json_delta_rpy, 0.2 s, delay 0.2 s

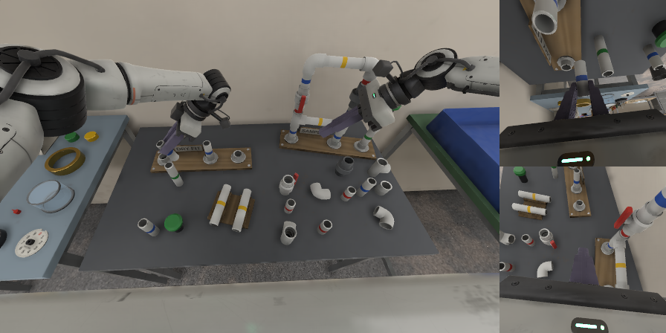R 548 -246 171, 16 58 -80, 97 -26 1, 0. L 544 245 132, -8 70 -71, -99 -11 1, 25. Base. Head -2 54. Camera 143 -3 571, 58 -2 -81, -4 -100 0

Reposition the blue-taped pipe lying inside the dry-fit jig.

{"left": {"position": {"x": 12.1, "y": 13.2, "z": -5.3}, "rotation": {"roll": 5.6, "pitch": -0.4, "yaw": -6.2}, "grip": 0.00}}
